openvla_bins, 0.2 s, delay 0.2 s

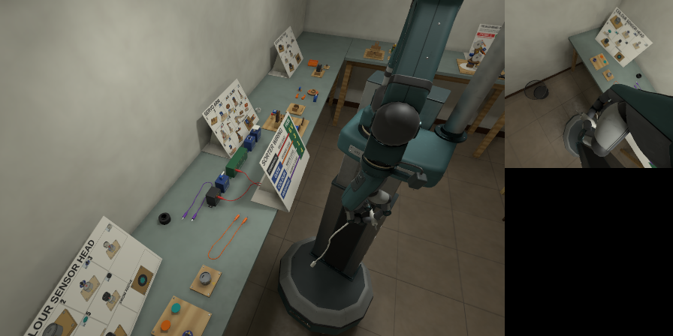R 270 117 615, 56 68 48, -82 40 41, 0, tips 18 35 106, 19 55 107, 7 45 63. Base. Camera 1043, 0 -72 -70

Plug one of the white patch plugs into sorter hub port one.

128 128 128 128 128 128 0 128 128 128 128 128 127 128 128 128 103 128 128
